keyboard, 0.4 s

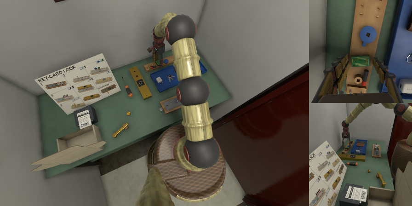R 27 891 751, 0 100 -1, 57 0 -82, 64. Base. Camera 931, 0 92 39, 100 0 0

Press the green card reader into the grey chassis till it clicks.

> f3 s1
